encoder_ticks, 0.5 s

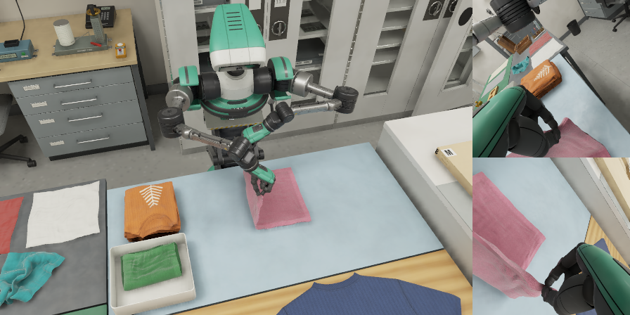R joints 113 19 -87 64 108 -72 -50, 625 -4 992, 22 -15 -96, 0 99 -15, 0, tips 15 40 123, 16 55 124, 7 45 64, -10 42 57, -22 41 52. L joints 102 51 -75 123 110 -57 -17, 391 -5 990, 1 -17 -99, -4 99 -17, 0, tips 15 -41 123, 16 -55 124, 7 -45 63, -10 -43 56, -22 -42 51. Torso joints 175. Base. Camera 1487 -236 2077, -69 12 -71, 17 99 -1
3329,2265,1062,2778,3282,1225,1475,0,15,40,123,16,55,124,7,45,64,-10,42,57,-22,41,52,3210,2623,1190,3445,3304,1397,1850,0,15,-41,123,16,-55,124,7,-45,63,-10,-43,56,-22,-42,51,175,0,0,2048

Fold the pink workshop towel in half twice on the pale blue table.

3329,2155,1048,2721,3236,1245,1521,0,16,43,122,17,53,123,6,45,64,-10,42,57,-21,42,52,3148,2780,1221,3488,3398,1398,1700,0,17,-52,119,19,-44,120,7,-45,63,-11,-44,55,-21,-41,51,175,0,0,2048
